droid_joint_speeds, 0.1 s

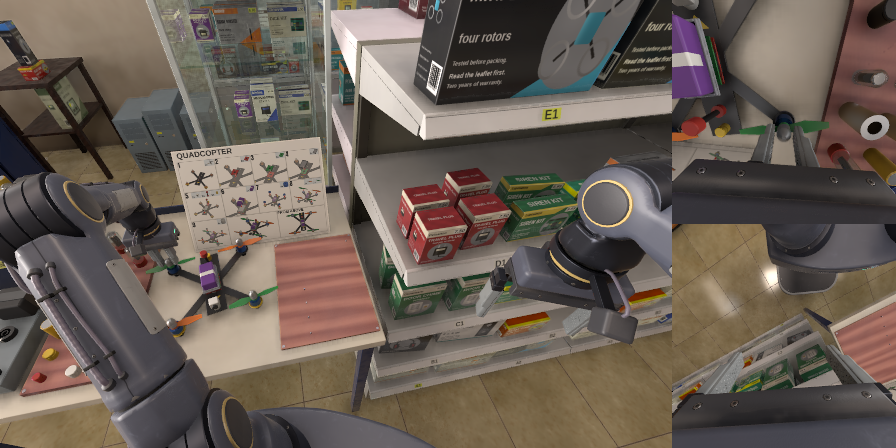R joints -18 -7 3 108 -18 87 23, 307 -204 305, 0 0 -100, 0 100 0, 110. L joints 39 35 -6 75 -13 57 -12, 418 575 61, 0 0 -100, -44 90 0, 24. Torso joints 541. Base. Camera 51 19 700, 68 16 -72, 23 -97 0

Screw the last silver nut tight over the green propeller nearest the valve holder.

[0.00, 0.00, 0.00, 0.00, 0.00, 0.00, 0.00, 0.00, -0.28, 0.01, -0.46, 0.02, 0.33, -0.04, 1.85, 0.78, 0.000, 0.000, 0.000, 0.00]
